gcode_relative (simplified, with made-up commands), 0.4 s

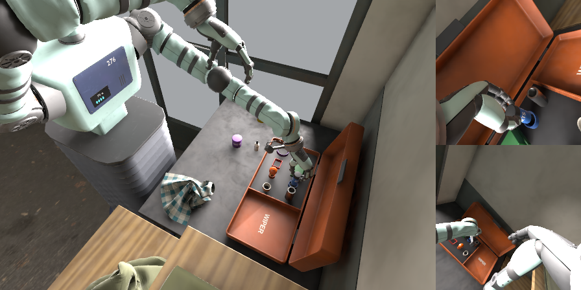R 471 57 1227, 0 0 -100, 100 0 0, 81, tips 13 -10 103, 18 89 104, 3 90 105. L 696 148 824, 0 -1 -100, -97 26 0, 19, tips 13 -22 104, 18 -54 105, 3 -54 105. Base. Camera 677 -357 1527, -32 55 -77, 88 47 -3

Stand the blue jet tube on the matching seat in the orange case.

T2 G91 G1 X0.2 Y-0.3 Z-4.7 A1.6 B0.0 C0.0 S4.3
